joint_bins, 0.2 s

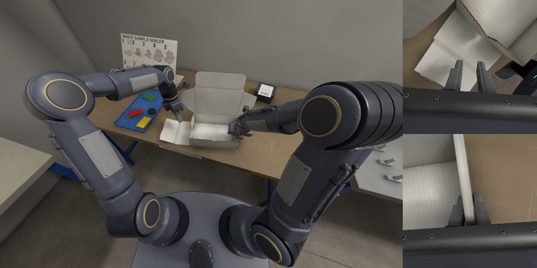R joints -39 33 -31 116 -30 19 41, 481 -138 21, 40 -2 -92, -5 -100 0, 14. L joints 7 31 20 86 -20 73 -33, 485 166 108, -9 -16 -98, -79 -59 17, 22. Torso joints 389. Base. Head 6 54. Camera 44 8 612, 58 6 -81, 10 -99 0

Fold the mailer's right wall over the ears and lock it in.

125 128 125 129 127 126 130 22 146 124 115 126 153 122 163 0 128 128 128 128 128 128
